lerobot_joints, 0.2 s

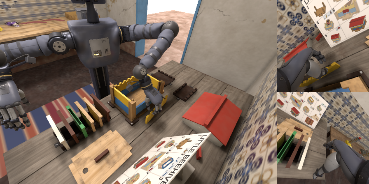R joints 1 87 18 120 78 -76 30, 456 -406 223, 0 0 -100, 100 0 0, 96, tips 15 -12 123, 21 106 124, 4 106 125, -13 107 122, -28 104 102. L joints 109 24 -122 101 64 -70 107, 589 113 96, 0 0 -100, -93 -37 0, 22, tips 15 -29 124, 23 -66 126, 6 -65 125, -10 -40 66, -21 -39 60. Torso joints 631. Base. Camera 932 -188 635, -63 38 -67, 49 87 4
{"right_j1.pos": 0.9, "right_j2.pos": 86.7, "right_j3.pos": 18.2, "right_j4.pos": 120.3, "right_j5.pos": 78.5, "right_j6.pos": -76.0, "right_j7.pos": 30.1, "right_grip.pos": 100, "right_thumb_x.pos": 14.9, "right_thumb_y.pos": -12.1, "right_thumb_z.pos": 123.1, "right_index_x.pos": 21.1, "right_index_y.pos": 105.7, "right_index_z.pos": 124.2, "right_middle_x.pos": 4.0, "right_middle_y.pos": 106.3, "right_middle_z.pos": 125.3, "right_ring_x.pos": -12.5, "right_ring_y.pos": 106.7, "right_ring_z.pos": 121.6, "right_little_x.pos": -28.2, "right_little_y.pos": 104.4, "right_little_z.pos": 102.2, "left_j1.pos": 109.1, "left_j2.pos": 23.6, "left_j3.pos": -122.1, "left_j4.pos": 100.5, "left_j5.pos": 64.3, "left_j6.pos": -69.8, "left_j7.pos": 106.9, "left_grip.pos": 22, "left_thumb_x.pos": 14.9, "left_thumb_y.pos": -28.6, "left_thumb_z.pos": 124.1, "left_index_x.pos": 23.3, "left_index_y.pos": -65.5, "left_index_z.pos": 125.5, "left_middle_x.pos": 6.4, "left_middle_y.pos": -64.8, "left_middle_z.pos": 124.8, "left_ring_x.pos": -9.6, "left_ring_y.pos": -39.9, "left_ring_z.pos": 65.9, "left_little_x.pos": -21.4, "left_little_y.pos": -38.9, "left_little_z.pos": 59.5, "t1.pos": 631.4, "forward.pos": 0.0, "left.pos": 0.0, "turn_left.pos": 0.0}

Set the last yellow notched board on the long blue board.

{"right_j1.pos": 0.9, "right_j2.pos": 86.7, "right_j3.pos": 18.3, "right_j4.pos": 120.3, "right_j5.pos": 78.5, "right_j6.pos": -76.1, "right_j7.pos": 30.1, "right_grip.pos": 100, "right_thumb_x.pos": 14.9, "right_thumb_y.pos": -12.0, "right_thumb_z.pos": 123.1, "right_index_x.pos": 21.1, "right_index_y.pos": 105.6, "right_index_z.pos": 124.2, "right_middle_x.pos": 3.9, "right_middle_y.pos": 106.3, "right_middle_z.pos": 125.3, "right_ring_x.pos": -12.6, "right_ring_y.pos": 106.7, "right_ring_z.pos": 121.6, "right_little_x.pos": -28.2, "right_little_y.pos": 104.3, "right_little_z.pos": 102.2, "left_j1.pos": 109.2, "left_j2.pos": 23.8, "left_j3.pos": -122.2, "left_j4.pos": 100.9, "left_j5.pos": 64.2, "left_j6.pos": -69.9, "left_j7.pos": 107.0, "left_grip.pos": 22, "left_thumb_x.pos": 15.0, "left_thumb_y.pos": -29.3, "left_thumb_z.pos": 124.2, "left_index_x.pos": 23.3, "left_index_y.pos": -65.6, "left_index_z.pos": 125.5, "left_middle_x.pos": 6.4, "left_middle_y.pos": -64.6, "left_middle_z.pos": 124.7, "left_ring_x.pos": -9.6, "left_ring_y.pos": -39.8, "left_ring_z.pos": 65.8, "left_little_x.pos": -21.2, "left_little_y.pos": -38.9, "left_little_z.pos": 59.5, "t1.pos": 631.4, "forward.pos": 0.1, "left.pos": 0.0, "turn_left.pos": 0.0}
